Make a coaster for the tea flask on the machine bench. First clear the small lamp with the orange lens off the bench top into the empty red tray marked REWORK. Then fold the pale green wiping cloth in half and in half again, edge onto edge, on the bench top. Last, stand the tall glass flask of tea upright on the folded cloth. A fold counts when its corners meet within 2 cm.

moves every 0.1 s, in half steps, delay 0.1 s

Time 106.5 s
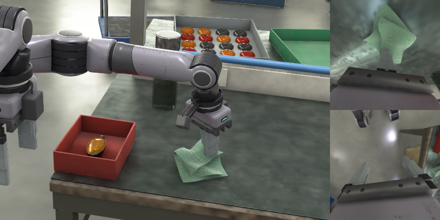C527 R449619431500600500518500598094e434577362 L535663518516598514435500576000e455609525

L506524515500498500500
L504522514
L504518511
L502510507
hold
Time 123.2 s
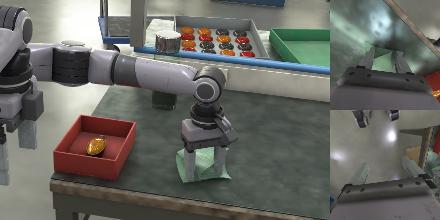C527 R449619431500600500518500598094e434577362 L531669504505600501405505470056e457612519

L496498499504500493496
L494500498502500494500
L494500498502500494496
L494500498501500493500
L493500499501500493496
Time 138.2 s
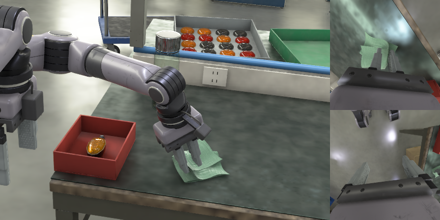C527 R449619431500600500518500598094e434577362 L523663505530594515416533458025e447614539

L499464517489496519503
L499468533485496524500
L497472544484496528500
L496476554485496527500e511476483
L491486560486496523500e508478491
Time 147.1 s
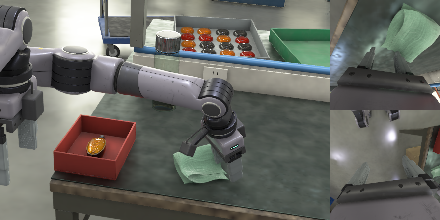C527 R449619431500600500518500598094e434577362 L544666506525592529454485588053e460611506

hold
hold
hold
hold
L498500499500500500496
hold
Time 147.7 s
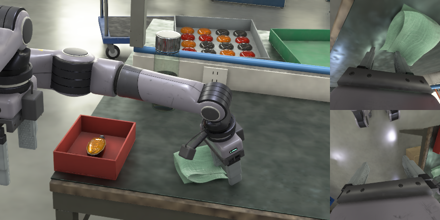C527 R449619431500600500518500598094e434577362 L544668507525592529454485588053e460612507

hold
hold
L502500501502500501495
L500500503
L497500503503500500496
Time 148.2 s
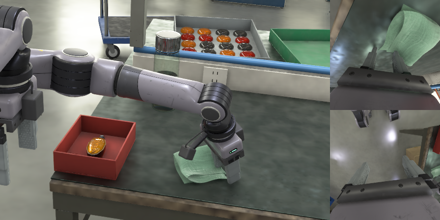C527 R449619431500600500518500598094e434577362 L544668507525592530455484588044e460612506

L496500507504500501500
L498500506503500503495
L497500503503500503500
L497500503504500501495
L498500506504500501500
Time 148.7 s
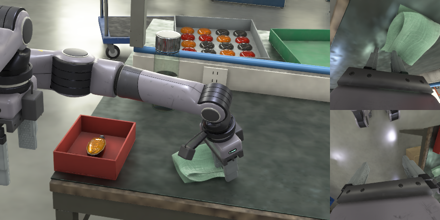C527 R449619431500600500518500598094e434577362 L543668508524592532455481587030e460612506

L498500506505500504500
L496500505505500504500
hold
L499500502503500500500
hold
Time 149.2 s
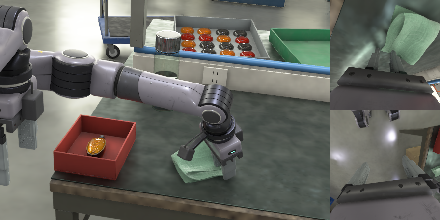C527 R449619431500600500518500598094e434577362 L543668509522591535455477586031e460612504

hold
L500502500494500501500
L500502500489500501500
L499504502480498502500
L499504502476498501500
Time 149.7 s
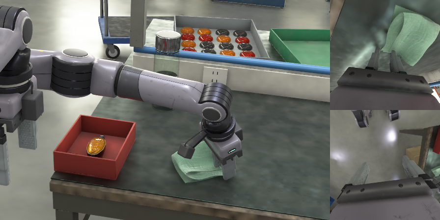C527 R449619431500600500518500598094e434577362 L543668509522593531455481587031e460612505

L500504503477498502500
L500502500485498503500
hold
hold
L500502500500500500496
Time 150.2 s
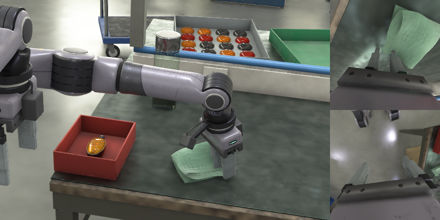C527 R449619431500600500518500598094e434577362 L543668509520596518454493588031e460611506

hold
L500502500500500500493
hold
L501502498500500500497
L503502497
L502502494
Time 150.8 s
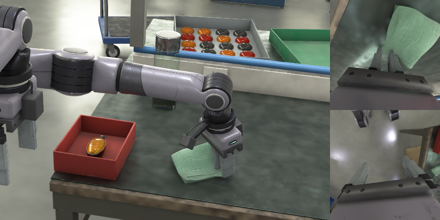C527 R449619431500600500518500598094e434577362 L543668509520596518454492588021e460611505

hold
hold
hold
L501502498498500499503
L501502498498500499497
L501502498
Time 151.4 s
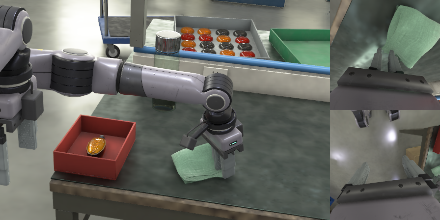C527 R449619431500600500518500598094e434577362 L543668508520596518454493588021e460611505

L503502497501500498495
L505500497504502498500
L504502498506500499500
L504500498506500499500
hold
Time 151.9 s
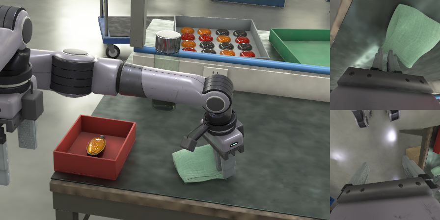C527 R449619431500600500518500598094e434577362 L543668508521596520454491588016e460611503

L503500500503500500500
hold
hold
L500502500
hold
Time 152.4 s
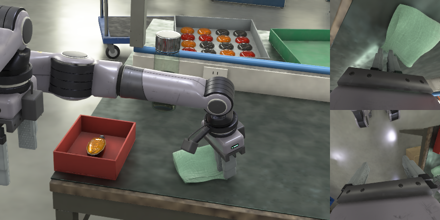C527 R449619431500600500518500598094e434577362 L544668508521595523454489588016e461611500

hold
L502500504498500499500
L502500507497500497500
L502500510498500496500
L502500510498502496500
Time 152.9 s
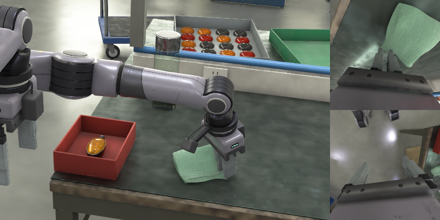C527 R449619431500600500518500598094e434577362 L544668508521595522454490588016e460611502

L502502510
L504502508498500496500
hold
hold
hold
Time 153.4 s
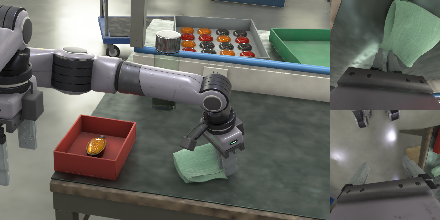C527 R449619431500600500518500598094e434577362 L545668510525595520454493589016e460612509

L500494500
L500486500500500500503
L500480500500502500500
L497480497500506503512
L494486495501516506500
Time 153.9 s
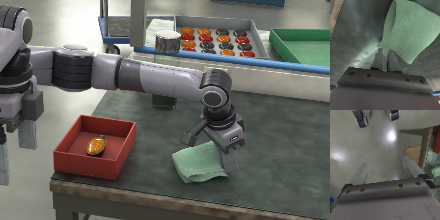C527 R449619431500600500518500598094e434577362 L545665510525595520455493589016e459611510

L491494492501524506517e498490524
L491500492502528507500
L489502494502528507500
L492506494499520504500
L496512499500510503500
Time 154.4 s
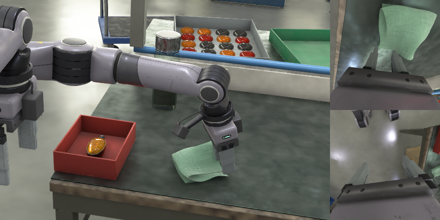C527 R449619430500600500518500598094e434577362 L542664508523596516476489597038e459609514

L500516500
L500516500500502500503
L499516502
L500514503
hold
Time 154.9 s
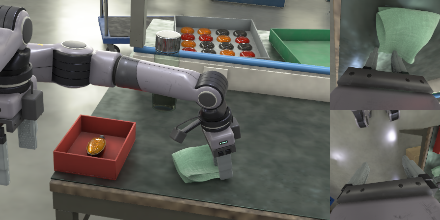C527 R449619431500600500518500598094e434577362 L542668509523596515479490597038e458611515

hold
L499504502500498500497
hold
hold
L500504500500500500509
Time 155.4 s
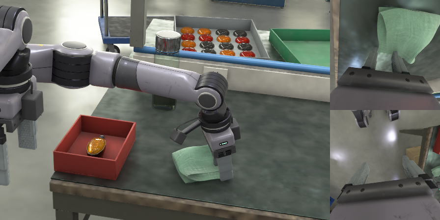C527 R449619430500600500518500598094e434577362 L542668509523596516479489597040e458611515

hold
hold
hold
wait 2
L499504502499500502496
hold
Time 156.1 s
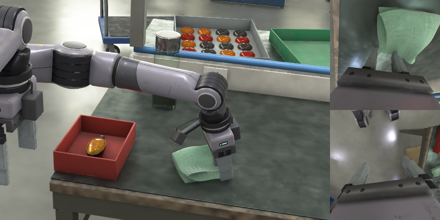C527 R449619431500600500518500598094e434577362 L542668509524596516479489597039e458611515

hold
hold
hold
hold
L500502500502500501496
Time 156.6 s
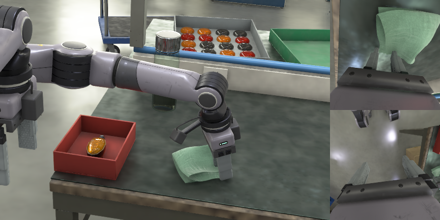C527 R449619430500600500518500598094e434577362 L542668509523596515479490597035e458611515

L500502497
L501504496503500500495
L501502496503500500500
L501502496
L501502493502500501500
